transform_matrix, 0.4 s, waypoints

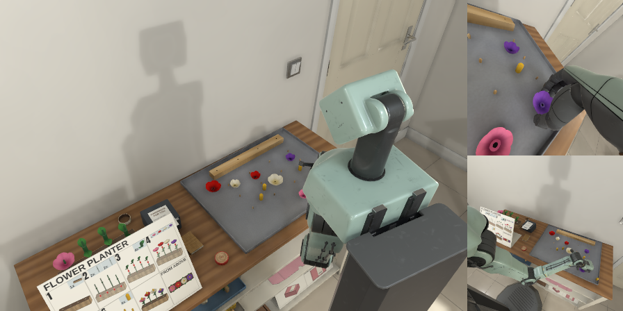R 550 -366 27, 0 0 -100, 70 -72 0, 52, tips 20 20 148, 31 90 150, 8 91 149, -13 50 74. Base. Camera -337 438 1215, 68 -30 -67, -41 -91 -1
matrix: 0.717 0.697 0.001 0.550 0.697 -0.717 0.004 -0.366 0.003 -0.002 -1.000 0.027; gripper: 0.052; thumb: 0.020 0.020 0.148; index: 0.031 0.090 0.150; middle: 0.008 0.091 0.149; ring: -0.013 0.050 0.074
base: 0.000 0.000 0.000

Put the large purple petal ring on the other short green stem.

matrix: 0.717 0.698 0.001 0.551 0.698 -0.717 0.003 -0.367 0.003 -0.002 -1.000 0.060; gripper: 0.037; thumb: 0.020 0.024 0.148; index: 0.031 0.088 0.149; middle: 0.008 0.089 0.149; ring: -0.013 0.050 0.073
base: 0.000 0.000 -0.001
